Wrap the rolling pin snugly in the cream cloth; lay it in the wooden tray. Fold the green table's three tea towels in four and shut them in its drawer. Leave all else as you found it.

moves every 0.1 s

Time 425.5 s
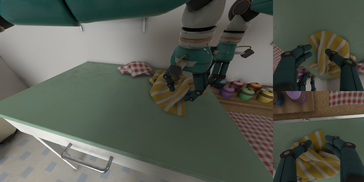C536 R578546339499600501475500403036t500473645i512526647m488526647e608477271 L535541310515598515429500570035t500527646i512474647m488475647e455488281 E500536

hold
L500501500499499500500
R500503501500498499500 L501505499498494501500
R499506503501495499500 L502509498497489503500
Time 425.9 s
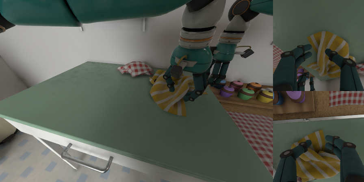C536 R578547339500600501476501403036t500473645i512526647m488526647e608477271 L535542310513598514426500567036t500527646i512474647m488474647e456488281 E500536

R498507503501494500500 L503511498496487504500
R499506503501495500500 L504510498496486503500
R499506503501495500500 L503511498496486503500
R499506503501494500500 L502511499496486504500
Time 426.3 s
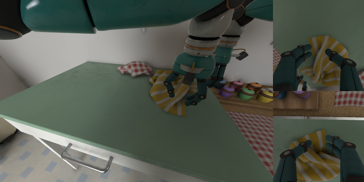C536 R577549340500600502484502401036t500473645i512526647m488526647e607478271 L536547309506599510414500551036t500527646i512474647m488474647e463490279 E500536

R499507503501494500500 L503511498496486504500
R498507503501495500500 L503510498496486503500
R498506503501495499500 L503510498496487503500
R499505503501495499500 L502510499496488503500
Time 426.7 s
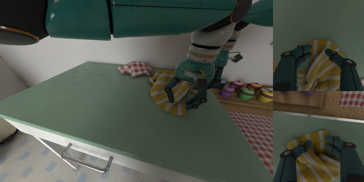C536 R576552342500600504493504400036t500473645i512526647m488526647e605480272 L537551308499600503405498532036t500527646i512474647m488474647e470490276 E500536

R499503502500497500500 L501506499498492502500
hold
L500500500
R500500500
R500501500 L500501500
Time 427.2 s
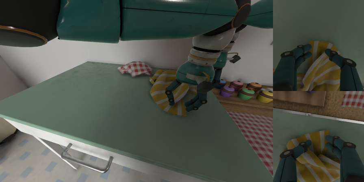C536 R576553342500600504495504400036t500473645i512526647m488526647e605480272 L538553308497600501403496525036t500527646i512474647m488474647e473491275 E500536

R500505500 L499505500
R500509500 L499509501
R500511500499500500500 L499510501500500499500
R501510501 L499509501
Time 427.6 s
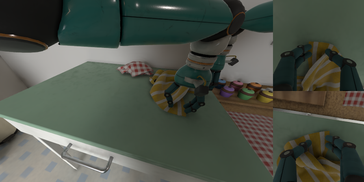C536 R576556342500600503495503400036t500473645i512526647m488526647e604482273 L537556308497600501403497525036t500527646i512474647m488474647e473492274 E500536

R501507501 L499507500
R500504500 L499505500
R500504500 L500504500
R500504500 L500504500
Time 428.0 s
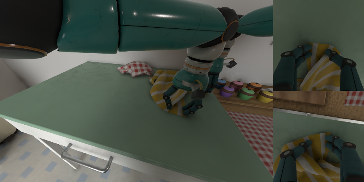C536 R576558343500600503495503400036t500473645i512526647m488526647e603483273 L537559308498600501403497525036t500527646i512474647m488474647e472493274 E500536

R500504500 L500504500
R500505500 L500505500499500500500
R500505500
hold
